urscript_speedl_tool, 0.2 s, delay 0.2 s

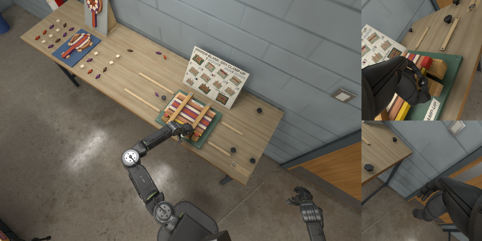R 587 1124 64, 0 100 -1, 57 1 82, 27, tips 12 20 104, 20 59 105, 5 59 105, -8 34 56, -18 33 50. L 44 1276 454, 0 100 0, -90 1 -43, 10, tips 14 -23 91, 15 -55 92, 5 -37 57, -8 -35 51, -18 -34 46. Base. Camera 1355, 0 92 39, 100 0 0

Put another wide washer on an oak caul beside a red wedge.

speedl(in_tool([0.000, 0.000, 0.000, 0.00, 0.00, 0.00]), a=5) # right
rq_move(171) # right
set_thumb([0.000, 0.000, 0.000]) # right
set_index([0.000, 0.000, 0.000]) # right
set_middle([0.000, 0.000, 0.000]) # right
set_ring([0.000, 0.000, 0.000]) # right
set_little([0.000, 0.000, 0.000]) # right
speedl(in_tool([0.000, 0.000, 0.000, 0.00, 0.00, 0.00]), a=5) # left
rq_move(205) # left
set_thumb([-0.005, 0.009, 0.000]) # left
set_index([-0.005, -0.014, 0.000]) # left
set_middle([0.000, 0.000, 0.008]) # left
set_ring([0.000, 0.001, 0.010]) # left
set_little([-0.001, 0.000, 0.006]) # left
set_base([0.000, 0.000, 0.00])
